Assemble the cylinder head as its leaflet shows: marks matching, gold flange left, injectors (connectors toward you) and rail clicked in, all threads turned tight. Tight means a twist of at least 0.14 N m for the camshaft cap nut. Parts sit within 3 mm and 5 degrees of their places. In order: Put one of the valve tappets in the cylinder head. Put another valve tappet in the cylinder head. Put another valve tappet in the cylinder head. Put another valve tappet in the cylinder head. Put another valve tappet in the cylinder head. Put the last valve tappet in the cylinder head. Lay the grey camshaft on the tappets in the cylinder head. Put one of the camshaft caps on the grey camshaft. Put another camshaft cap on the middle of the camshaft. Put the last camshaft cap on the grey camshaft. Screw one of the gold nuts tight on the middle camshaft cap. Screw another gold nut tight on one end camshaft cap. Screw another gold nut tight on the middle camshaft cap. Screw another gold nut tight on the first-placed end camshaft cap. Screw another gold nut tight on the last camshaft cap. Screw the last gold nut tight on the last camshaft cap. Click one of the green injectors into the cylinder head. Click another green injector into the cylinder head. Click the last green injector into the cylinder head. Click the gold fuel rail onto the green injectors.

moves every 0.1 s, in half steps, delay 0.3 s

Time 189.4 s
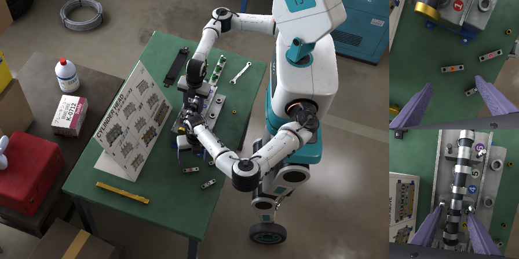C556 R515900540501600500594499466052e542835610 L515905477500600500598500519090e553816416

R499440502500498500500 L494568515
R501432509500494500500 L495572513501502498500e476526525
R504430523500488500480 L496564509
R508446546500476500500 L498544506
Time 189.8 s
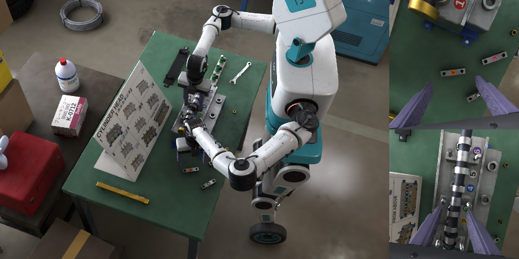C556 R515891541500600500594500467052e542831610 L514915479500600500598500519090e549821419

R511468568500462500500 L501526503499500502500
R514492589500450500500 L499512502
R515510602503442499500 L500504500
R517524607503440499500
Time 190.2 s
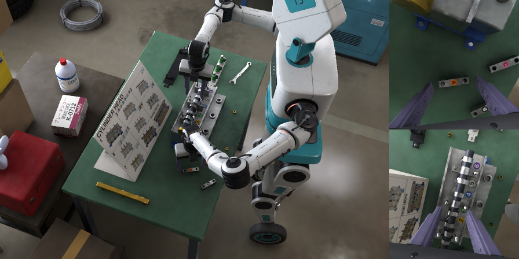C556 R516879552499600500599501489040e544825619 L514926481501600500598500518090e546825422

R517532607501440498500
R515538606501442498500
R516540604501442498500
R517542603503440499500
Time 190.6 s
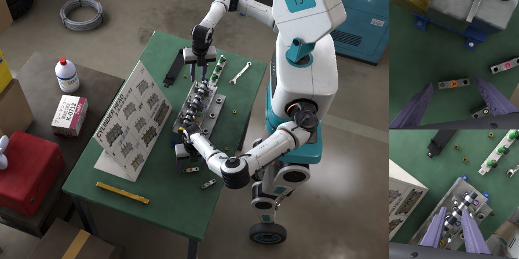C556 R520884573499600500596501528032e555829638 L514926481500600500598500518090e546825422

R515544602502440501500
R516544600500444500500
R515544596501446498500
R513540580501454498500
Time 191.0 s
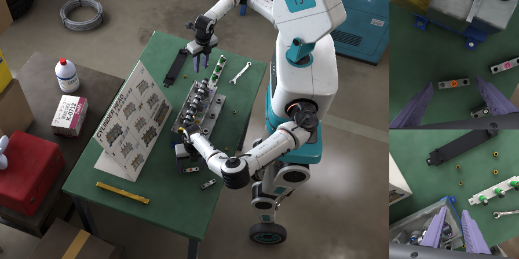C556 R523894598499600500571501571032e571832653 L514926481500600500598500518090e546825422

R509536561502464501500
R507528539502478501500
R503520520500488500500
R501512509
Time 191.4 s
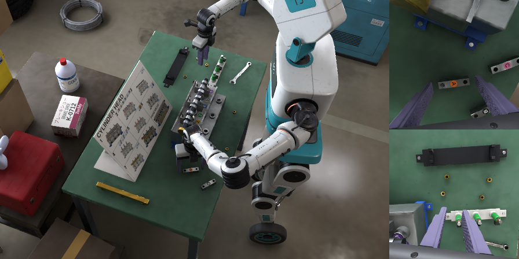C556 R526902613500600500547500588032e584834661 L514926481500600500598500518090e546825422

hold
R500500500
hold
hold
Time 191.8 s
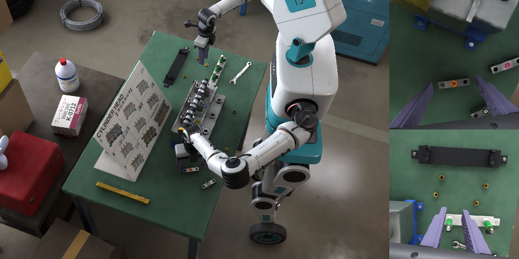C556 R526905616500600500543500590032e586835662 L514926481500600500598500518090e546825422

hold
hold
R499500497
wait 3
L500510500
L498520499
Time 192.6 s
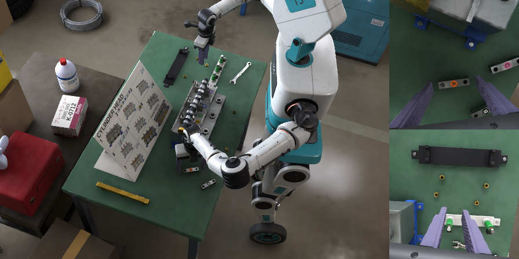C556 R526905616500600500543500590032e586835662 L514926481500600500598500518090e546825422

L498520499
L500514500
L500510500
L500508500
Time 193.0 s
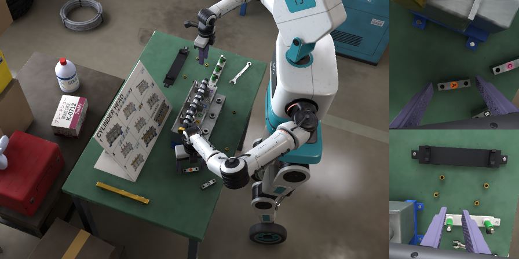C556 R526905616500600500543500590032e586835662 L513929481500600500598500518090e546827423

hold
hold
L500500500502500501460
L500500500502500501460
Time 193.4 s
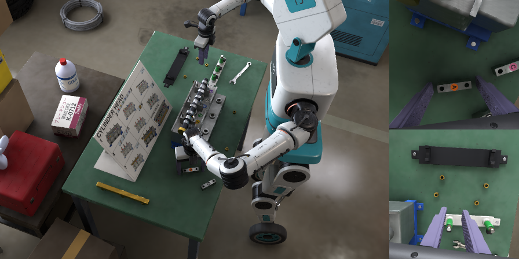C556 R526905616500600500543500590032e586835662 L513931481500600500598500518090e546828423

L500500500500500500460
hold
L500500500500500500460
L500500500500500500460
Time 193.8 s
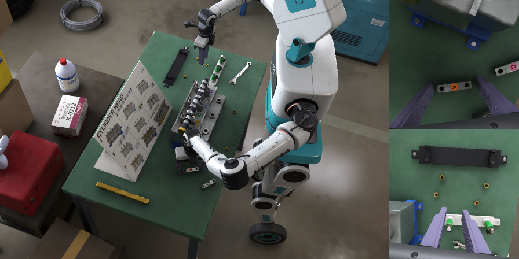C556 R526905616500600500543500590032e586835662 L513931481500600500598500518075e546828423

L500500500500500500490
L500500500500500500490
L500500500500500500490
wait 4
L500486500
L500468500500498500500
L499446502500486500500
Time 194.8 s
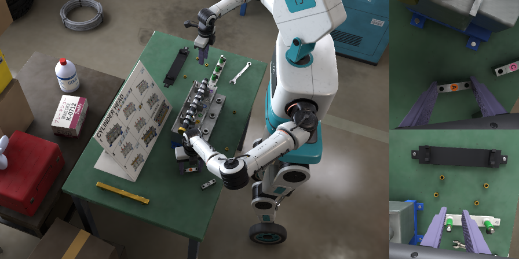C556 R526905616500600500543500590032e586835662 L513931481500600500598500518067e546828423

L500428506500470500500e507464494
L498416516500452500500e501458503
L497414525498436499500e497462507
L497420535501428498500e492466516
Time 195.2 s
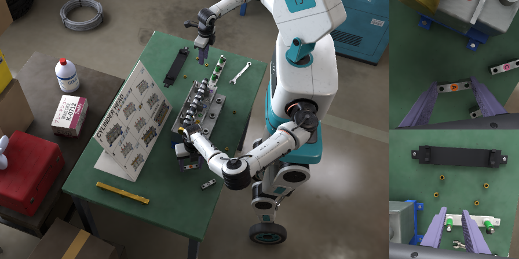C556 R526905615500600500543500590032e586834662 L513918482499600500594500534067e547823421

L496428544501426498500e487466523
L496432550501426498500e480468535
L495436554500424500500e478468541
L495438558500424500500e479466543
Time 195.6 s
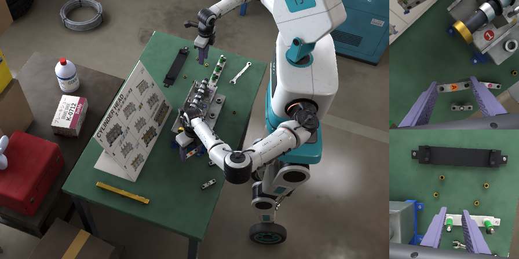C556 R526905616500600500543500590032e586835662 L513901490500600500563500577067e546815424

L494442560500424500500e480466548
L494446562500422500500e483462551
L494448562502422501500
L494452562502420501500
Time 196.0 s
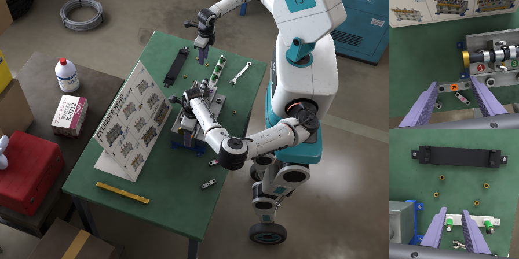C556 R526905616500600500543500590032e586834662 L511887503500600500511500599067e541807434

L494460560500418500500
L495470558500414500500e491470557
L495480554502412501500e495470554
L496496544502416501500
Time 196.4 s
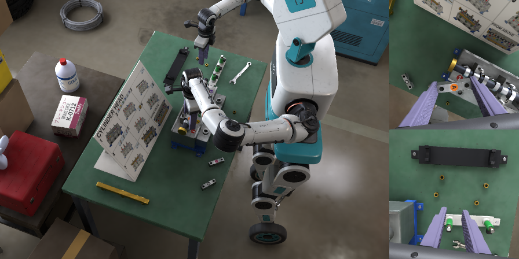C556 R526905615500600500543500590032e586835662 L510878514500600499458500591067e538800446

L498514533502424501500
R500500500 L497532520500444500500
L498542510500464500500
L500538504502482501500
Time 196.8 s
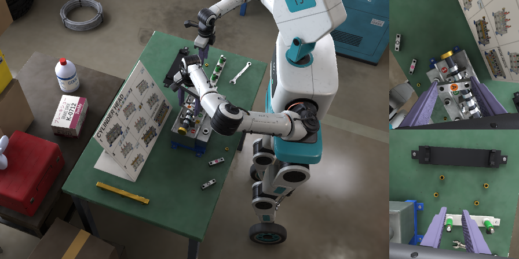C556 R526905616500600500543500590032e586834662 L510877524500600500413500549067e537796456

L501526498
L501512498
hold
hold
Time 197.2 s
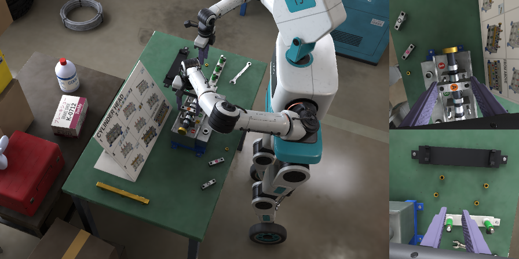C556 R526905616500600500543500590032e586834662 L509885526500600500406500534067e535799457

hold
L498502499
L498508499
L498516499498500499500
L500522500
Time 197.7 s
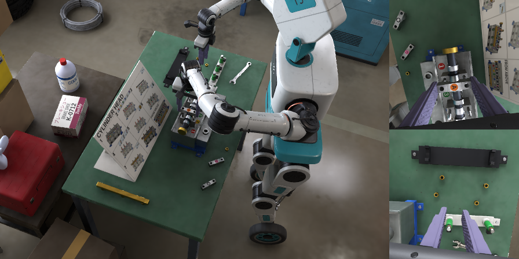C556 R526905616500600500543500590032e586834662 L509886525500600500406500534067e535799457

L500524500e498504506
L500524500
L500522500
L500524500
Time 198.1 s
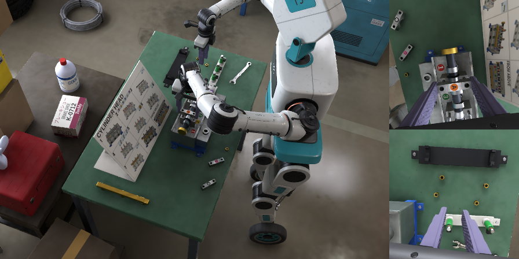C556 R526905616500600500543500590032e586834662 L509890525500600499406500534067e534801459

L500518500
L500510500
L500504500
hold
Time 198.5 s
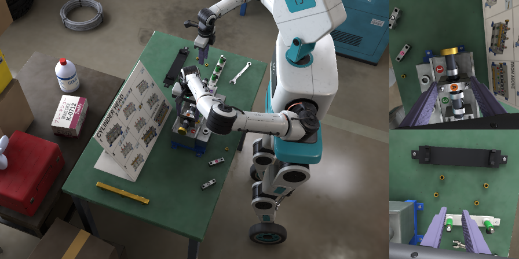C556 R526905616500600500543500590032e586834662 L509895525500600499406500534067e534803459

hold
L500502500500500500516
hold
hold
hold
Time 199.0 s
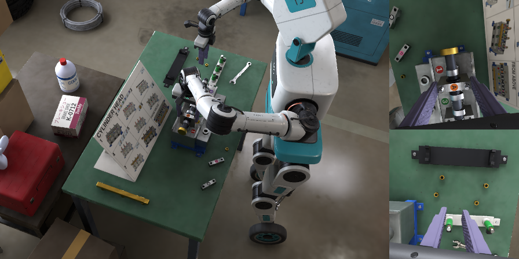C556 R526905616500600500543500590032e586834662 L509895525500600499406500534067e534803459

hold
hold
L500492500
L500480500
L500466500500504500500
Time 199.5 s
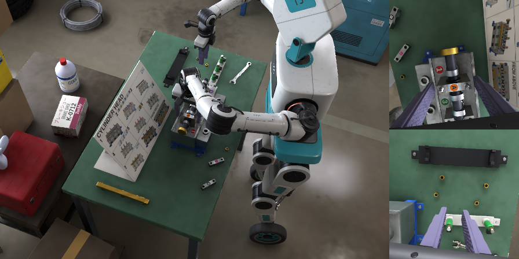C556 R526905616500600500543500590032e586834662 L509896525500600499406500534083e534803459

L501454498500510500500
L504452491500524500507
L508460478500542500500e512482473
L515478461500560500500e514490456
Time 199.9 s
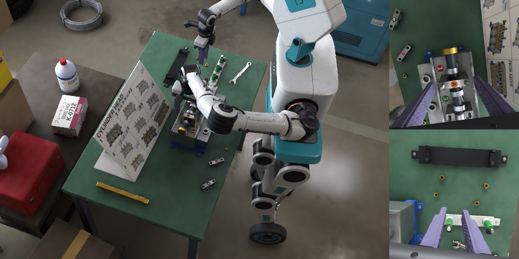C556 R526905616500600500543500590032e586834662 L509889525500600499407500537083e535801458

L523496440500572500500e515506437
L528512427500576500500e519514426
L530526421498574499500
L530534420498570499500
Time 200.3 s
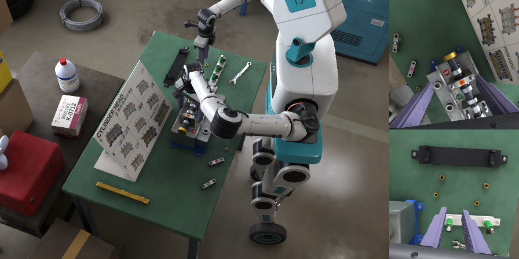C556 R526905616500600500543500590032e586834662 L513883517499600500431499572090e538799448

L531538418499568497500
L531542418499566497500
L531546418498564499500e541530430
L530550420498564499500e546526434
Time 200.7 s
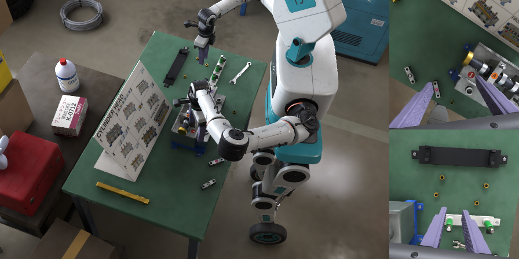C556 R526905616500600500543500590032e586834662 L519890500499600500478499598090e544805430

L530552421498566499500e549530439
L528554425500568500500e551536444
L527556429500568500500e554532448
Re498498499 L524562436498568499500
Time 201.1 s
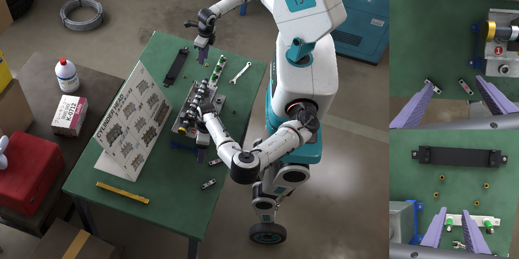C556 R526905616500600500543500590032e586834662 L526901482500600500527500596090e554812415

L520564448498568499500e535542470
L513564460500558500500e524542481
L509562476499542502500
L504550491499526502500
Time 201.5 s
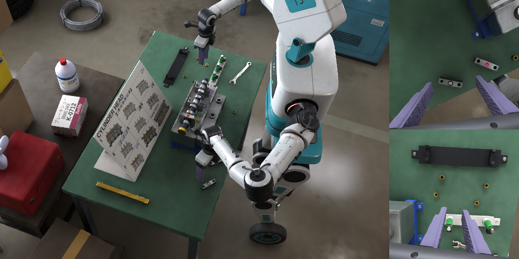C556 R526905616500600500543500590032e586834662 L531914468500600501571499570090e564820406

L501536498500512500500
L500520500
L500508500
hold
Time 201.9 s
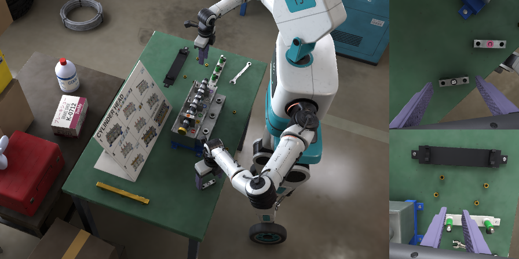C556 R526905616500600500543500590032e586834662 L532925465500600501585500553090e565824406

hold
L500510500
L500520500498500499500
L500518500
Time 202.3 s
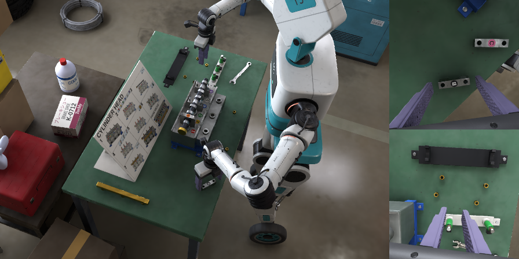C556 R526905616500600500543500590032e586834662 L532926465500600501585500553090e565825406

L500510500
L500508500
L500508500
hold
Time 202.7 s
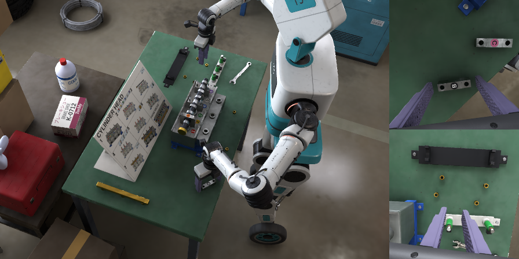C556 R526905616500600500543500590032e586834662 L532930465500600500585500553090e563826407

L500502500
L500500500499500502460
L500500500499500502460
L500500500500500500460
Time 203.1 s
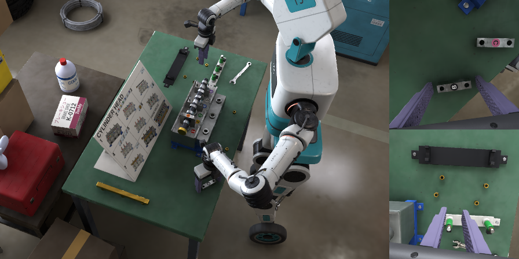C556 R526905616500600500543500590032e586834662 L532931465500600500585500553090e563826407

hold
L500500500500500500460
L500500500500500500490
L500500500500500500490
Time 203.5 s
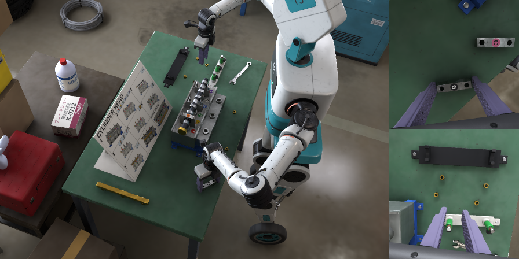C556 R526905616500600500543500590032e586834662 L532931465500600500585500553067e563826407

L500500500500500500490
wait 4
L500486500
L499470504500502500500
L495450518500512500500
L494434534500520500500
L491422557500526500500
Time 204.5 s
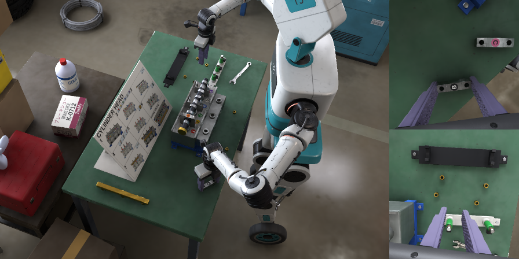C556 R526905616500600500543500590032e586834662 L532929465500600500585500553067e563826406

L486416576501528498500
L484416588499526497500
L482420592498526499500
L483426596500526500500
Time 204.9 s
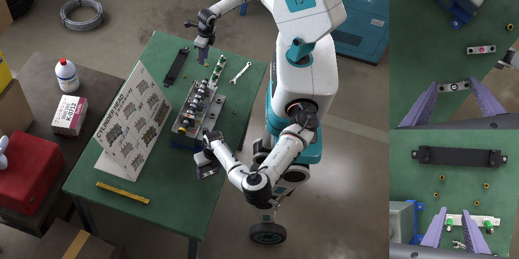C556 R526905616500600500543500590032e586834662 L531914474499600500592501538067e558820411

L481430600502524501500e447460578
L480434604502524501500e451460584
L479438606500524500500e456462594
L480446608500526500500e461472597
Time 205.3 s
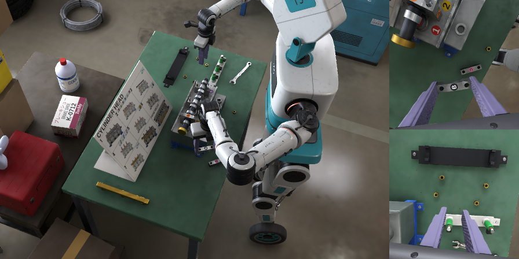C556 R526905616500600500543500590032e586834662 L527897495500600499598500520067e545811427

L480452610502528501500e468482597
L479460612502528501500e474486603
L479470612502530501500e479492606
L481486600502530501500e485504595
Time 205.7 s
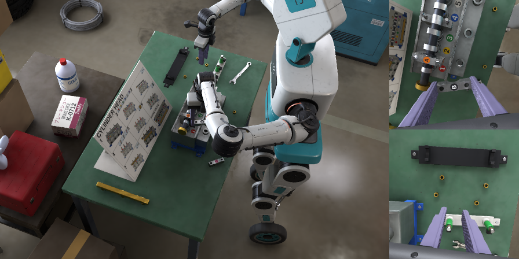C556 R526905616500600500543500590032e586834662 L522882521500600499600500497067e536805449

L484502582502530501500e492510578
L488518553501526503500
L493530529501518503500
L496532511502510501500
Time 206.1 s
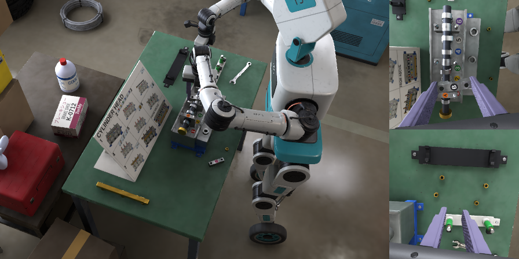C556 R526905616500600500543500590032e586834662 L519879541501600499597499478067e532805470

L497524503
L500514500
hold
hold
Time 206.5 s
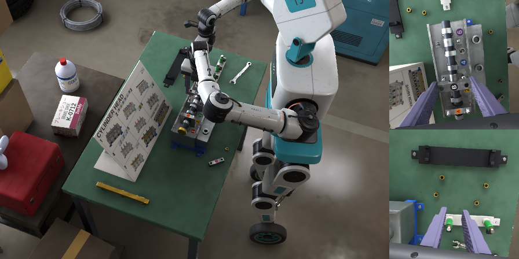C556 R526905616500600500543500590032e586834662 L517884547500600499594500466067e531808474

hold
L499502497
L499508497
L498516499
L500522500
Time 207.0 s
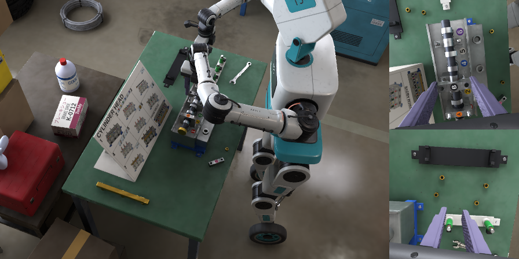C556 R526905616500600500543500590032e586834662 L517885547500600500594500466067e531809474

L500524500
L500524500
L500524500
L500524500
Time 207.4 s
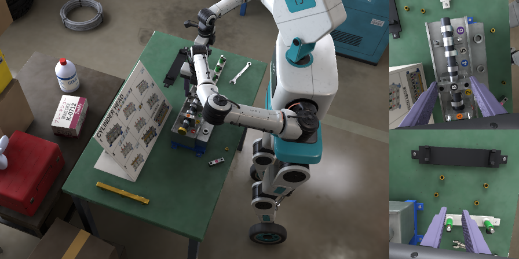C556 R526905616500600500543500590032e586834662 L517889547500600499594500466067e531811474

L500518500
L500510500
L500504500
L500502500
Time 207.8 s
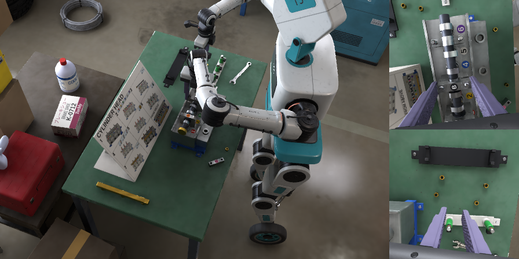C556 R526905616500600500543500590032e586834662 L517895547500600500594500466067e530814474

hold
hold
L500502500500500500516
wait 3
L500500500
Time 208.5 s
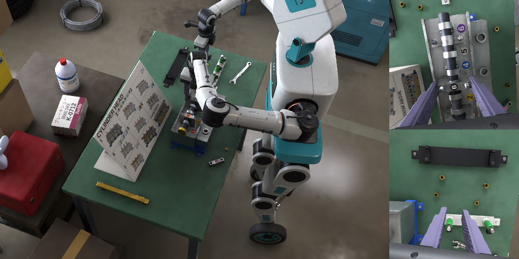C556 R526905616500600500543500590032e586834662 L517895547500600500594500466067e530814474

hold
L500492500
L500480500
L501466498500498500500e504476495
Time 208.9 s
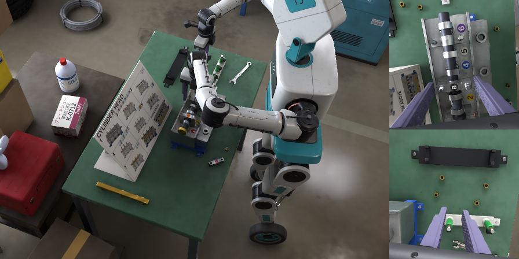C556 R526905616500600500543500590032e586834662 L517895547500600500594500466083e530814474

L505454493497492501500
L511450476495484502507
L521454450493474502500
L532466422489468502500
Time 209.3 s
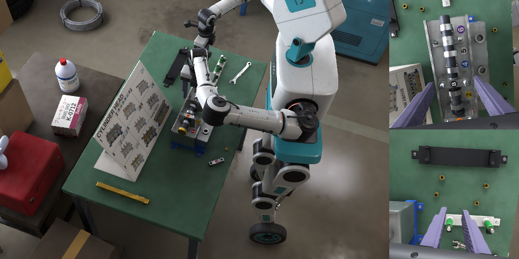C556 R526905616500600500543500590032e586834662 L517889546499600499595500469083e531810474

L541484402487466499500e515468433
L547504394487466499500e516478423
L547524392489468500500e516492423
L546542396490470498500e515508427
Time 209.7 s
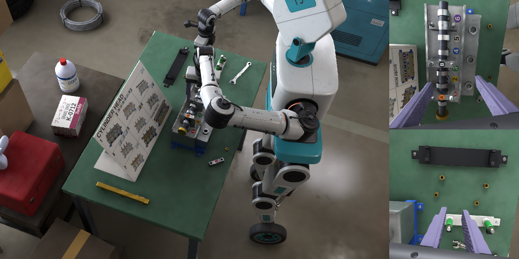C556 R526905616500600500543500590032e586834662 L524881531499600492600501490090e533803462

L542558400489470496500e514518435
L539574408489472496500e510530444
L535586419491472496500e506540455
L529594434491474496500e500544472
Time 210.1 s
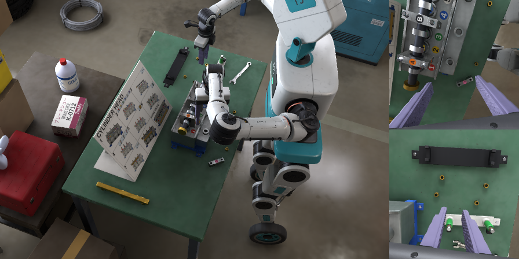C556 R526905616500600500543500590032e586834662 L534890508502599485599501514090e537803446

L522602453491476496500e492550493
L514598469494482500500
L506584485496488500500
L502562494
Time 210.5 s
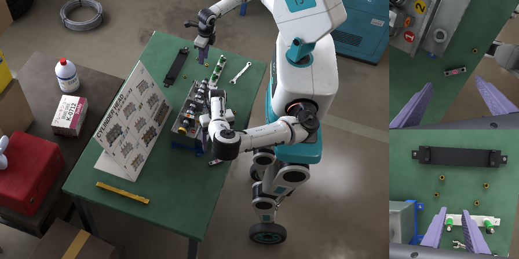C556 R526905616500600500543500590032e586834662 L540910493508597479594500533090e537813439

L501540498
L500522500500500500500
hold
hold
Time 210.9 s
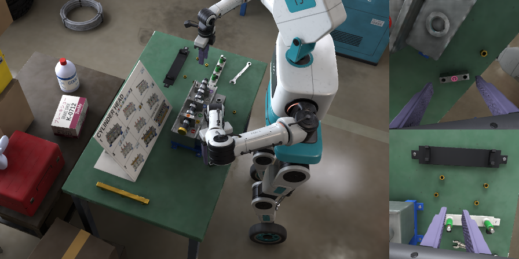C556 R526905616500600500543500590032e586834662 L541924491509597477592501538090e535822441

L500500500
hold
L502506501
L501516503503500499500
L500520504
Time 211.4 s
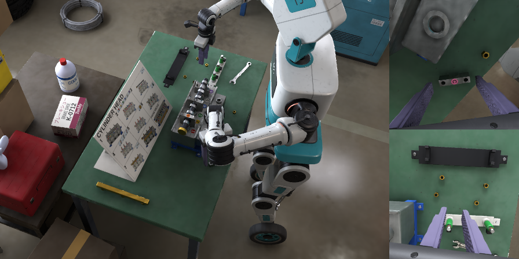C556 R526905616500600500543500590032e586834662 L541926491509597477592501538090e535822442

L499516502
L500512500
L500510500
L500506500
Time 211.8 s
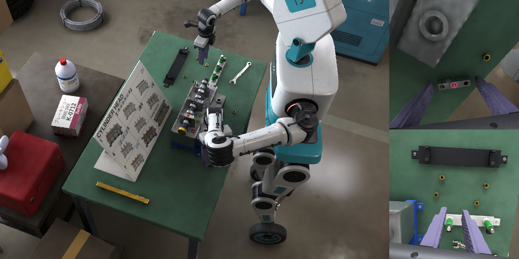C556 R526905616500600500543500590032e586834662 L541929492510597478592500538090e535825442

hold
L500502500500500500460
L500500500500500500460
L500500500500500500460
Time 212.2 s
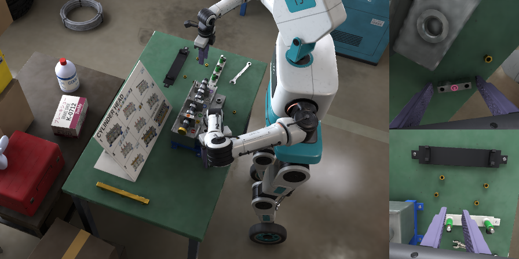C556 R526905616500600500543500590032e586834662 L541930492509597478592500538090e535826442

hold
L502500501500500500460
L502500501500500500460
L500500500500500500490
